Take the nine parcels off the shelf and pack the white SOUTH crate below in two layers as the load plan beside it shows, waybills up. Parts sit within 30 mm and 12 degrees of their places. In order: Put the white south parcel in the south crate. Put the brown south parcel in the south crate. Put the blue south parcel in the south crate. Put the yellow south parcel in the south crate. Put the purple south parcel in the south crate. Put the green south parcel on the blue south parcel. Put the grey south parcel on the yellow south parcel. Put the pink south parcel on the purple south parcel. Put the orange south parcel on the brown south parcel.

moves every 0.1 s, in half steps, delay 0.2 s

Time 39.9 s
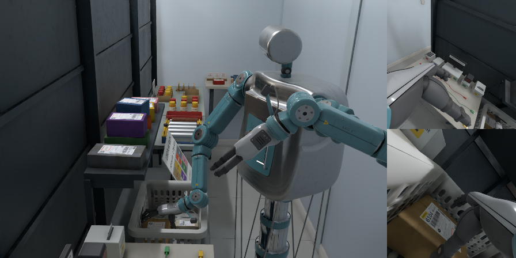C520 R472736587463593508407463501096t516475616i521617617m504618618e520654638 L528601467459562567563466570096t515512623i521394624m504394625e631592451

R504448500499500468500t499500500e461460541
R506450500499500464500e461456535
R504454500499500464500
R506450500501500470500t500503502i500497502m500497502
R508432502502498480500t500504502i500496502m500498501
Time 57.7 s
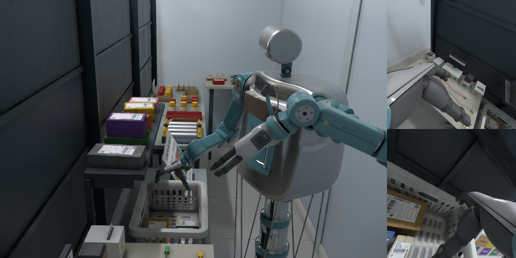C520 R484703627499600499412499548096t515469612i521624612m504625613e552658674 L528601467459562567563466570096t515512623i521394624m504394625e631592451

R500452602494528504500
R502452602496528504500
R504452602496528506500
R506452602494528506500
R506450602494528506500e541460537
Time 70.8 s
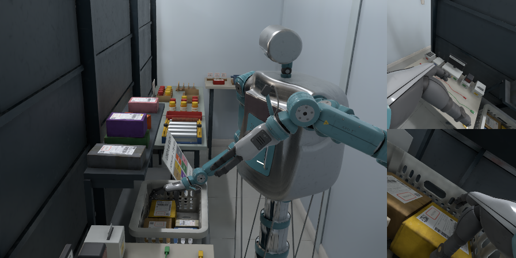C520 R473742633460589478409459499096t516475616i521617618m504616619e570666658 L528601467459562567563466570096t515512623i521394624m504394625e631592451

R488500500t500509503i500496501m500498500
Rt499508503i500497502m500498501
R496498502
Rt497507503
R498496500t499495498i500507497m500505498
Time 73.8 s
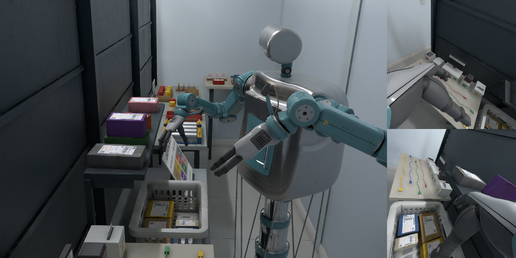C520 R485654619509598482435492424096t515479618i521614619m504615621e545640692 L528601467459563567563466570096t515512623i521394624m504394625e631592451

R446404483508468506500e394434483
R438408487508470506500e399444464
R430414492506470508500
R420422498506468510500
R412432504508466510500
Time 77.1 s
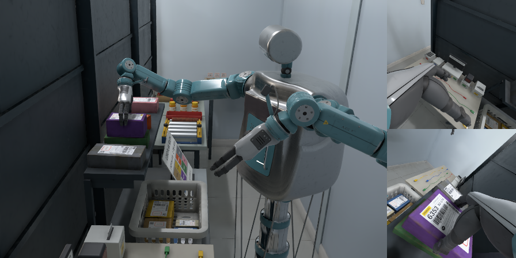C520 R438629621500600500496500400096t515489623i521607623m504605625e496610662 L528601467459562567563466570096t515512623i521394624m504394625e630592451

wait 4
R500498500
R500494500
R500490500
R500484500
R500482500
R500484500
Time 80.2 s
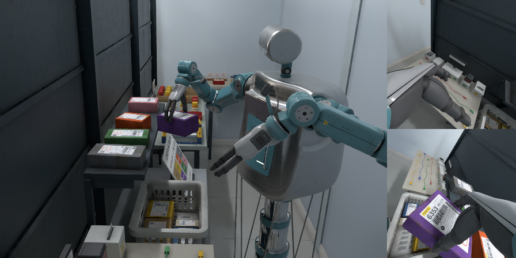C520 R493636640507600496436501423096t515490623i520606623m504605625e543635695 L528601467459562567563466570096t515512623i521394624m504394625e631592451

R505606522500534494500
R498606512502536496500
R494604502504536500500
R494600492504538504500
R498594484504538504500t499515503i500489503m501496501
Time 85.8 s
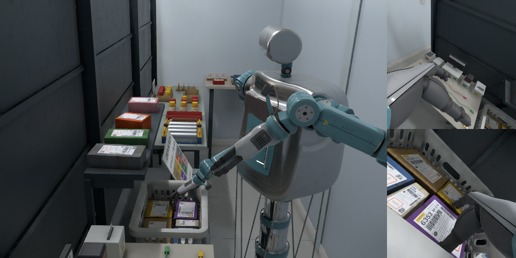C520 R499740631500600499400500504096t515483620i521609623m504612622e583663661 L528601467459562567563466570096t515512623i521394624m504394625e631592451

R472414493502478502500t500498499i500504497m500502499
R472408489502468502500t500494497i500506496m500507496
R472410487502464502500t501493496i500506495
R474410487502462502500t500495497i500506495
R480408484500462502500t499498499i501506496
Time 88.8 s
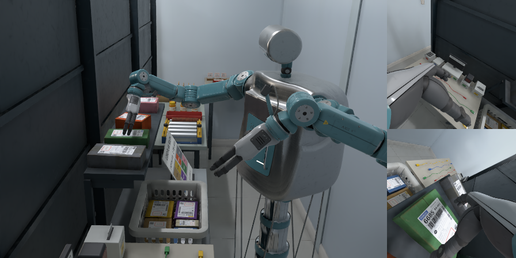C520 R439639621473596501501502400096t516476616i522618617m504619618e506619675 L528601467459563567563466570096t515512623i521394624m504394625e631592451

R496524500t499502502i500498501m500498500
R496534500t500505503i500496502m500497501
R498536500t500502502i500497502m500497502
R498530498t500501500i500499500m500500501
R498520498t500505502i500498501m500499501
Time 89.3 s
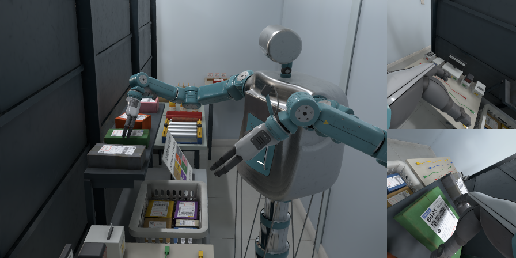C520 R439644621473596501501502400096t515479618i521615619m504616619e507622675 L528601467459562567563466570096t515512623i521394624m504394625e631592451

R498512500t500501500i500501500m500501500
Rt500502501i500498501m500498501
Rt500506502i500495502m500496501
Rt500509503i500493503m500495501
Rt500509503
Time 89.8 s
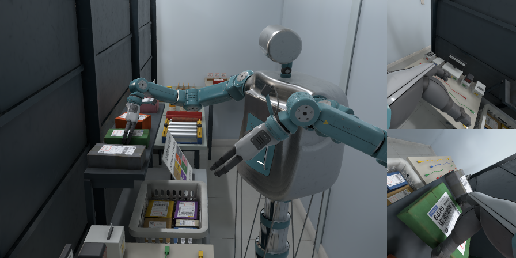C520 R438648621472596501501502400096t515483620i521612620m504613621e508623675 L528601467459563567563466570096t515512623i521394624m504394625e631592451

Rt501509502i499493502m500497501
Rt501509502
Rt501508502i499493503m500498501
Ri500492503m500497501
hold
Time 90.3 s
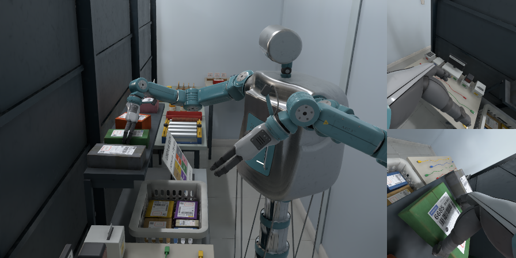C520 R438648621472596501501502400096t515487621i521611620m504609622e508623675 L528601467459562567563466570096t515512623i521394624m504394625e631592451

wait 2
R500498500
R500494500
R498488500
R500482500t498505501
R500484500
R500486500
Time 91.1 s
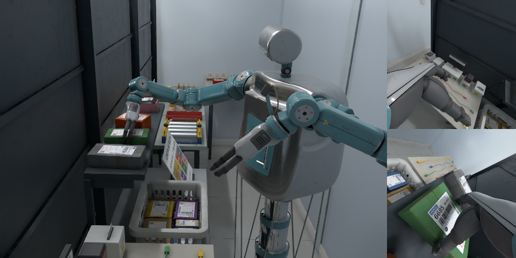C520 R438646621472596501501502400096t516487621i521611620m504609622e507622674 L528601467459563567563466570096t515512623i521394624m504394625e631592451

hold
hold
hold
R516488492500506500500t499508501i500490503m500496501
R534480481500510500500t499509502i500490504
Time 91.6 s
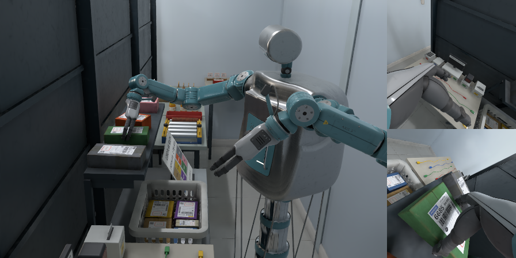C520 R438644621473596501501502400096t515487621i521611620m504609622e507621674 L528601467459563567563466570096t515512623i521394624m504394625e631592451

R557480469502516500500
R577484458502522498500i499489504
R589486450502526498500t500509502
R593486448502526496500
R593486446502526496500
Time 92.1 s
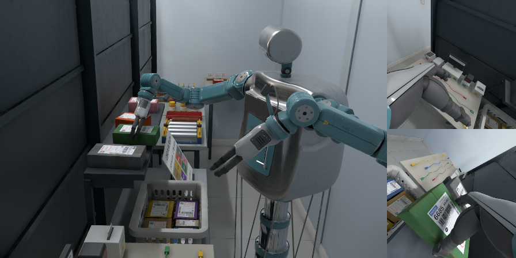C520 R456640611474596508482504402096t515487622i521611621m504609623e511622680 L528601467459563567563466570096t515512623i521394624m504394625e631592451

R593486444504526494500
R591488442504526492500
R589490442504526492500
R587498440502528492500
R583510438502530492500e464502433
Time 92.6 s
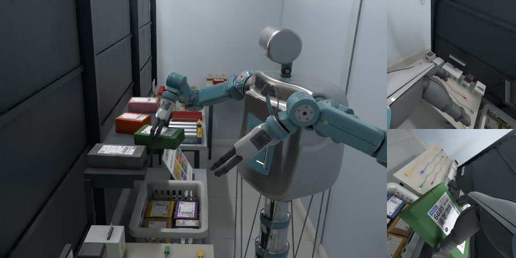C520 R481637596482597518459509409096t515487622i521611621m504609623e507624673 L528601467459563567563466570096t515512623i521394624m504394625e630592451

R571534440500532492500e471492443
R555556445498536494500e479494452
R535578457496536496500e497520464
R515590472494536498500e515544474
R504598488496536502500e526554491
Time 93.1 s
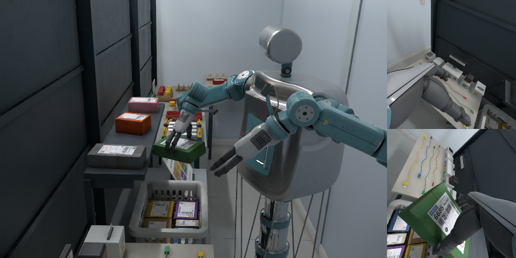C520 R495648583491597521436510424096t515487622i521611621m504609623e501626658 L528601467459563567563466570096t515512623i521394624m504394625e631592451

R496600500498536506500
R490598508498536506500
R490594512500536508500
R492590514502536508500
R496586512502536506500
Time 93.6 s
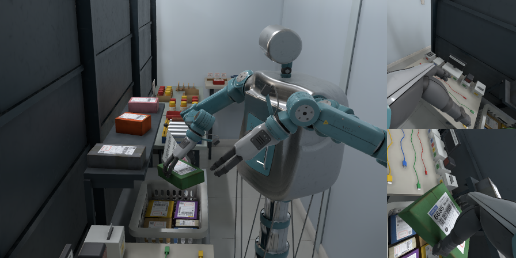C520 R494677584494597522412505452096t515487622i521611621m504609623e509639657 L528601467459563567563466570096t515512623i521394624m504394625e631592451

R500580510502536506500
R504576506504534504500
R508572502504534502500
R512568502504534502500t499508501
R512558502504532502500
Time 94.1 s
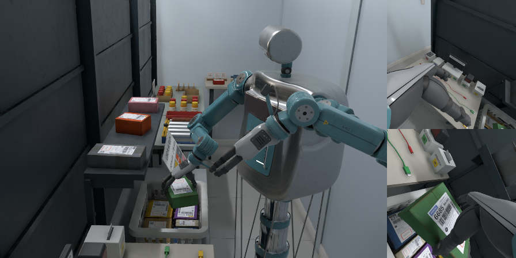C520 R495698586499596526401503483096t515487622i521611621m504609623e518650652 L528601467459563567563466570096t515512623i521394624m504394625e631592451

R510548500504526502500
R506534500502520502500
R506524500502512500500
R502512500500506500500
R500502500
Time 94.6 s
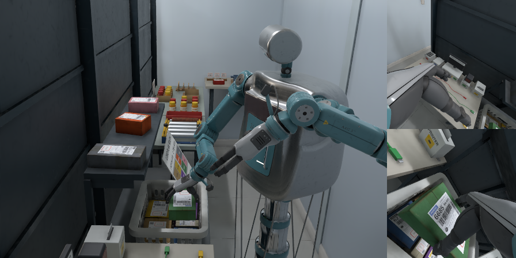C520 R498708586503596529400503502096t515488621i521611621m504609623e524656645 L528601467459563567563466570096t515512623i521394624m504394625e631592451

R500498500
hold
R500502500
R500516498
R500532498
R502548498500500502500
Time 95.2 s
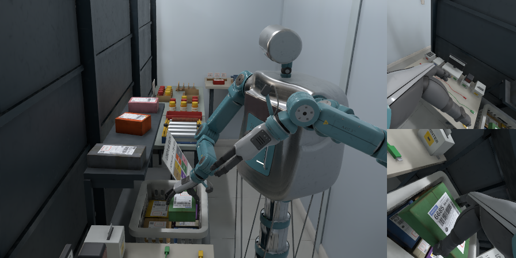C520 R497709586503596528400502503096t515488621i521611621m504609623e524656645 L528601467459563567563466570096t515512623i521394624m504394625e631592451

R502556498
R504558498
R504558498e510508488
R504556498
R502548498
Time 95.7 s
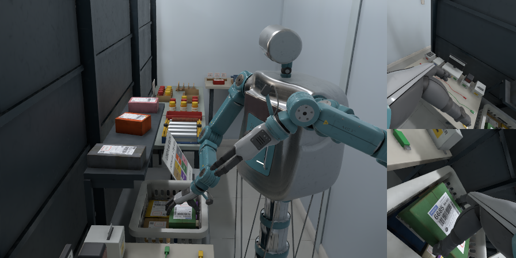C520 R498724585502596529400502503096t515488621i521611621m504609623e528659642 L528601467459563567563466570096t515512623i521394624m504394625e631592451

R504540498
R502530500
R500524500t499506501m500495501
R500522500t500505501i500491503m500497501
Rt500502500i500497501m500499500
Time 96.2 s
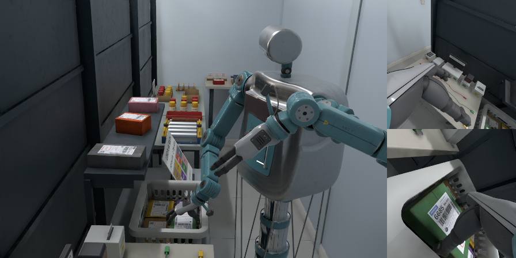C520 R498735585502596528400501503096t515487621i521611621m504608623e531661639 L528601467459563567563466570096t515512623i521394624m504394625e630592451

R500504500t500500499i500501500m500501500
R496500500500500496500t500499499i500501499m500502499
R492498500500500492500t500499499i500501499m500502498
R490490502500500480500t500499499i500501499m500502498
R492484502499500466500
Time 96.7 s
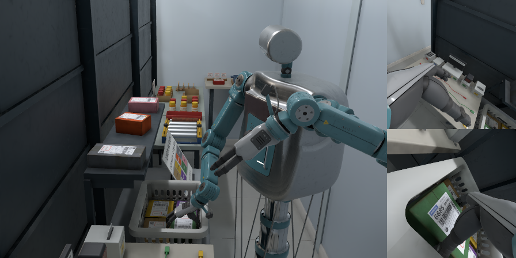C520 R498736585504596528400504503096t515485620i521613619m504610622e531661638 L528601467459562567563466570096t515512623i521394624m504394625e631592451

R492480500499500460500
R494478498499500460500t500497500i500499501m500501501
R498480500499500462500i499500500m500503500e472482495
R502482500499500464500t500503501i500496501m500500501
R506486500499500470500t500511503i500492502m500496500
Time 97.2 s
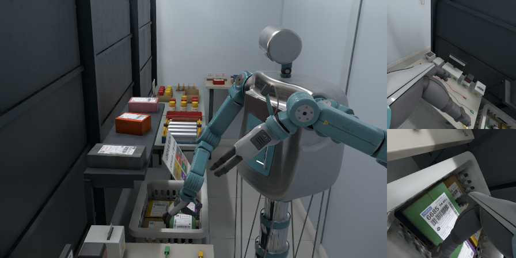C520 R498731585536589528407536502096t515482619i521614619m504613621e524657639 L528601467459562567563466570096t515512623i521394624m504394625e631592451

R512490498499500478500t500512504i500492503m500496501
hold
R506498498500500496500t500499500i500499501m500500501
R504500500t500495498i500500501m500501500
Rt500488497i501502500m500502500
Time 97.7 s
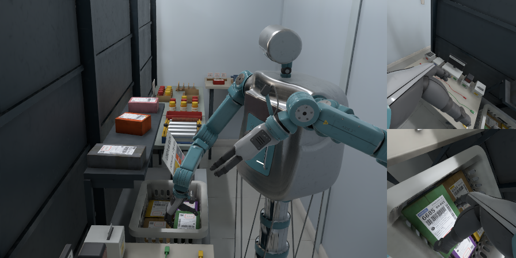C520 R500728585550582527414551502096t515493623i521610621m504610622e522655638 L528601467459563567563466570096t515512623i521394624m504394625e631592451

Rm500502500
R500498500
R494480500
R488458498t500498498i501501499m500502498
R486430498498494502500t500494496i500506496m500506496
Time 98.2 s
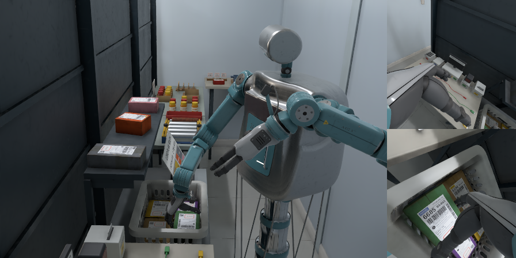C520 R500727585550582527414552502096t515482620i521613620m504612622e522655638 L528601467459563567563466570096t515512623i521394624m504394625e631592451

R488408494496484506500i500506496
R488400490494476508500t498496498
R486402488492470508500t500499499
R484404486490466510500e464466519
R486404484490464510500
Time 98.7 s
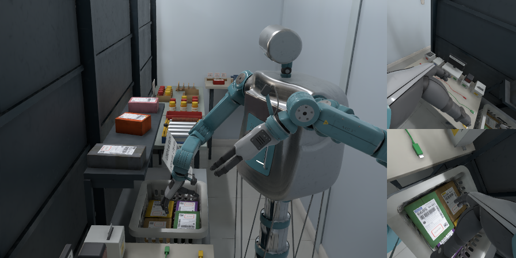C520 R495701583539587531412545483096t514476616i522618616m504618618e516650643 L528601467459562567563466570096t515512623i521394624m504394625e631592451

R486402486492464510500
R484400486492464508500
R484400486490466508500
R484402486490466510500
R484402486490466510500
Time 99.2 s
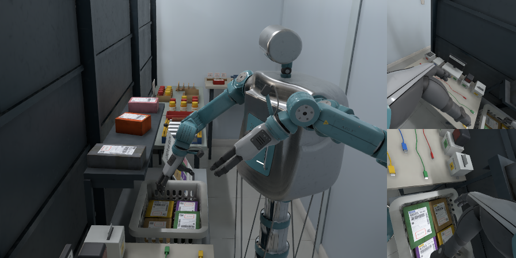C520 R490675579519593532420534451096t515476616i522618616m504618618e507640646 L528601467459562567563466570096t515512623i521394624m504394625e631592451

R482404486490466510500
R478406489490466510500
R474408489490464510500
R468412489492464510500
R458418489492466510500
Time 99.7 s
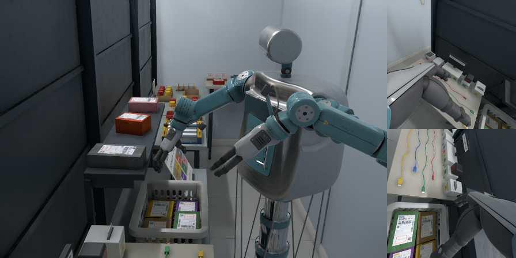C520 R484650576500596527438521425096t515476616i522618616m504618618e500630647 L528601467459562567563466570096t515512623i521394624m504394625e631592451

R444430489490466510500
R432442492490466510500
R416462494492466510500
R402482496492466510500
R394500499492466510500
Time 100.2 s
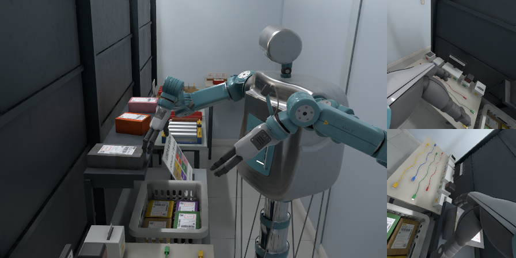C520 R465635573484597517463510408096t515476616i522618616m504618618e496620648 L528601467459562567563466570096t515512623i521394624m504394625e631592451

R396510500494468510500
R408514502496474508500
R422514502496478508500
R442512501496482506500
R460508501498488504500
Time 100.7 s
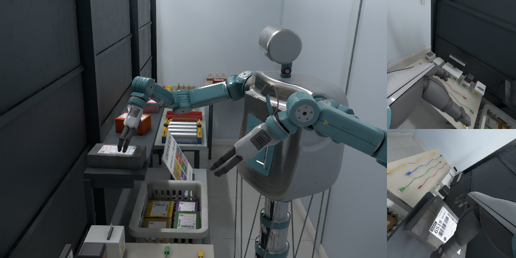C520 R442637573475597508485504401096t515476616i522618616m504618618e494617645 L528601467459563567563466570096t515512623i521394624m504394625e631592451

R480504500498494504500
hold
hold
hold
R498512500t500502501i500499501
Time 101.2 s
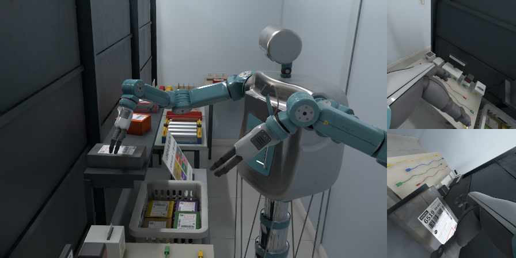C520 R437638573472596505491502400096t515476616i522618616m504618618e494616644 L528601467459563567563466570096t515512623i521394624m504394625e631592451

R494524500t500504502i500498501m500498501
R494534498t500500501
R494536498t500501500m500499500
R494530500t500504501i500497501m500499500
R496522502t500502501i500497502m500497502
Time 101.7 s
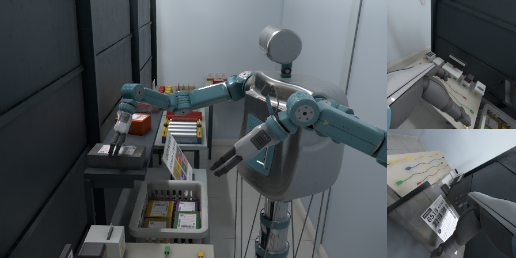C520 R436644573473596505491502400096t515478618i521616617m504617619e495619643 L528601467459563567563466570096t515512623i521394624m504394625e631592451

Rt500501501i500499501m500499501
R500504500t500506502i500497501m500498500
Rt500512504i499494502m500496501
Rt500508503i500496502m500497501
Rt501507502i500496502m500498501
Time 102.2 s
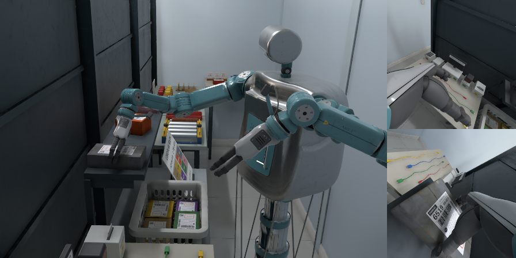C520 R435647573472596505491502400096t515485620i521612619m504612620e495620643 L528601467459562567563466570096t515512623i521394624m504394625e630592451

Ri500495502
Rt501507502i499493503m500498501
hold
Rt500506502i500492503m500498501
Rt500507502m500497501
Ri500492503
hold
R500498500
R500492500
